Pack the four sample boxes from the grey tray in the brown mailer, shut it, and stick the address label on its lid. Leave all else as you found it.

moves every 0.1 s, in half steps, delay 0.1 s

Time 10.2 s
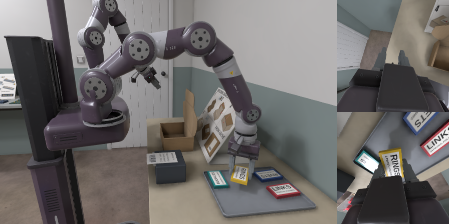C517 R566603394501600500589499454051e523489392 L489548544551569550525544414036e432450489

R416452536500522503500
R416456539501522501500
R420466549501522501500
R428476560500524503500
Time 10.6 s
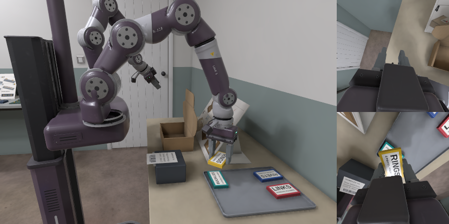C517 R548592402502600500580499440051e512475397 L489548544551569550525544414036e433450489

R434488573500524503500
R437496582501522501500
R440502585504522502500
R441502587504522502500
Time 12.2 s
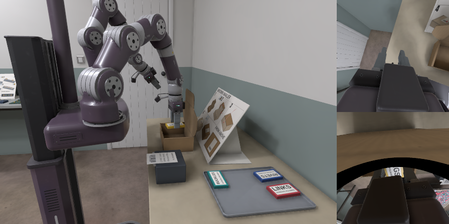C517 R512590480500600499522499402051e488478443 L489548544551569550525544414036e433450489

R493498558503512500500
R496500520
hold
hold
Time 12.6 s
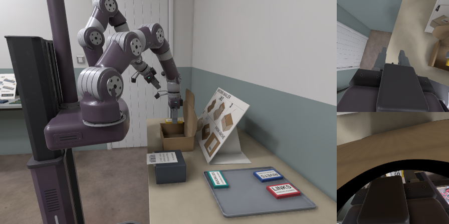C517 R511590493500600500513500401051e487484449 L489548545551570550525544414036e433450489

hold
hold
R510540496
R522584494
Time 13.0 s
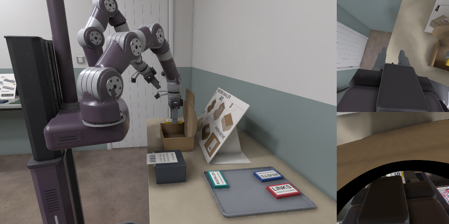C517 R511590493500600500513500401051e487484449 L489548544551569550525544414036e433450489

R519600497
R509596498
R502566496
R499534496
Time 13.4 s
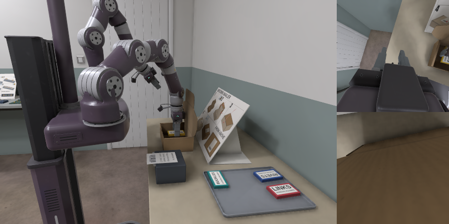C517 R514611493500600499513499401051e492500454 L489548544551570550525544414036e433450489

hold
hold
R500500497
hold
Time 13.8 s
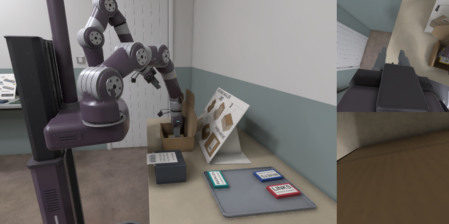C517 R514615493500600500513500401051e492503455 L489548544551569550525544414036e433450489

R499498499
hold
hold
hold
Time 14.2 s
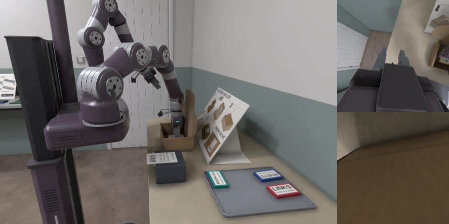C517 R514615493500600500513500401051e492503455 L489548544551570550525544414036e433450489

R500498497500500500512
hold
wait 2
R499496499
R496462498
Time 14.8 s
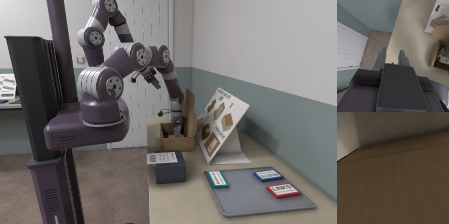C517 R514615493500600500513500401063e492503455 L489548544551569550525544414036e433450489

R494418497
R495406486
R496414474
R499438452499498499500
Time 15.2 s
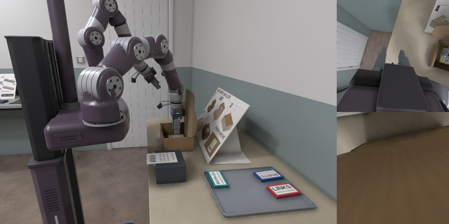C517 R514602492500600500513500401063e490492451 L489548544551569550525544414036e433450489

R502464425
R504484407499500499500
R505494395500500497500
R504496391500498497500
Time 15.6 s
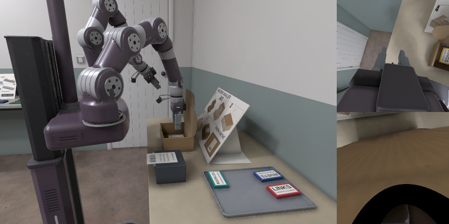C517 R515592477502600501513500401063e490479442 L489548544551570550525544414036e433450489

R502498390
R504498391497498497500
R505498390499498496500
R513500396
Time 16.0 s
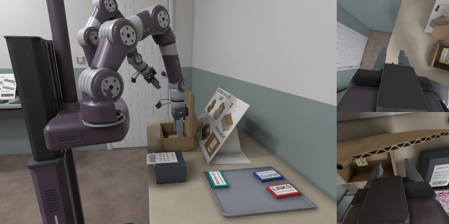C517 R516592454504600501515501401063e492472430 L489548544551569550525544414036e433450489

R523500401497500497500
R542502410497500497500
R562502422499500496500
R575504428499498496500
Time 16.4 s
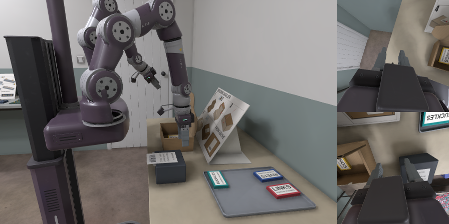C517 R522592433506600502515501401063e497470418 L489548544552569550525544414036e433450489

R581504431
R585504433499500496500
R585504433
R587504432499498496500
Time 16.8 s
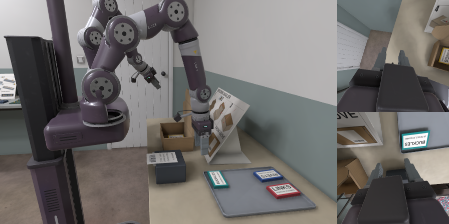C517 R540594418508600502516501401063e507473407 L489548544551569550525544414036e433450489

R585504433500498494500
R584504434499500493500
R585504433
R584506432499498496500
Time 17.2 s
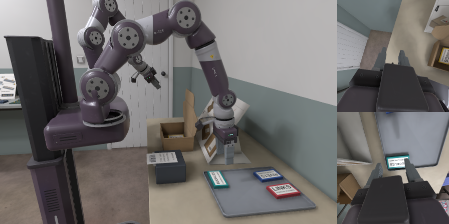C517 R559595404511599503517501401063e515478397 L489548544551569550525544414036e433450489

R585506433
R588506442499500496500
R590510453499500493500
R592516467
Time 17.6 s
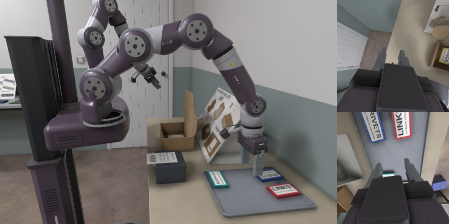C517 R578597390512599503518501402063e523488389 L489548544551569550525544414036e433450489

R593522483500500494500
R581536494500498494500
R561548499500498494500
R535534500
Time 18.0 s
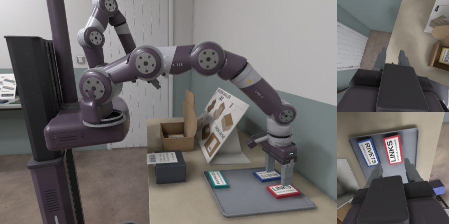C517 R598603386515599503519501402063e531507386 L489548544551569550525544414036e432450489

R511512501499500496500
hold
R499498501
hold
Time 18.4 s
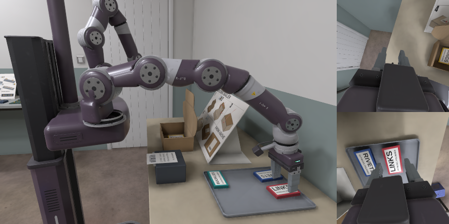C517 R602607386516599503519500402063e532515386 L489548544551569550525544414036e432450489

hold
R503506500
R507514499500496497500
R506526500
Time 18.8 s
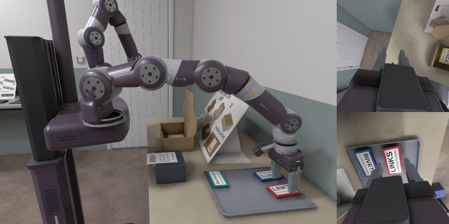C517 R603608386517599503519500402063e533516386 L489548544551569550525544414036e432450489

R501536499
R499528499
R499510501
R499500501500500500500
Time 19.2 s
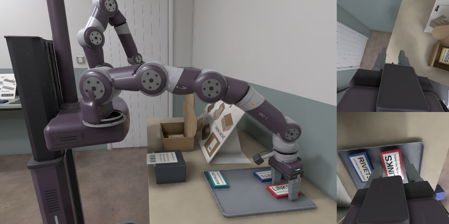C517 R604615386517598504521500402063e533523386 L489548544551569550525544414036e432450489

R497498500500500500479
hold
hold
hold
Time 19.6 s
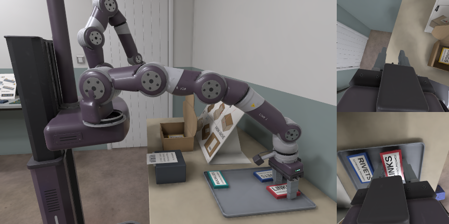C517 R604615386517598504521500402051e533524386 L489548544551569550525544414036e432450489

R499496501
R493476504
R485448508
R467430517
R448430529
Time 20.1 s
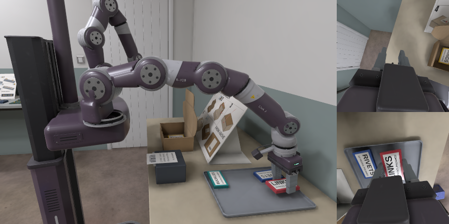C517 R602608387518598504521500402051e533517387 L489548544551569550525544414036e432450489

R433432537501502501500
R423436543
R419446547500502503500
R414458548
